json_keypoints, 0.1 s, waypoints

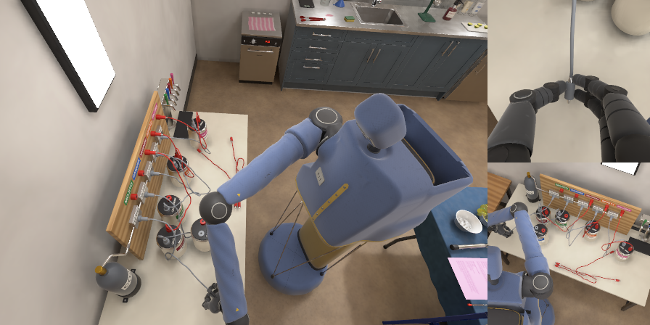R 684 163 59, 27 -43 -86, -85 -53 0, 10, tips 0 -15 176, 15 15 178, -15 20 178. Base. Camera 657 349 1460, -21 -53 -82, -95 29 6
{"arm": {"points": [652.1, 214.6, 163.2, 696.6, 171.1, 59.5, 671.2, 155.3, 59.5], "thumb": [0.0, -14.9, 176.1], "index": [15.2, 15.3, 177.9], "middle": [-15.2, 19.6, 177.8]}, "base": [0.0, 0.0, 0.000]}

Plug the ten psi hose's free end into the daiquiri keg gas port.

{"arm": {"points": [652.9, 214.1, 170.2, 692.6, 168.1, 66.2, 675.6, 157.6, 66.3], "thumb": [0.0, 2.3, 168.0], "index": [15.2, 1.1, 171.9], "middle": [-15.2, 4.4, 172.6]}, "base": [0.0, -0.2, -0.001]}
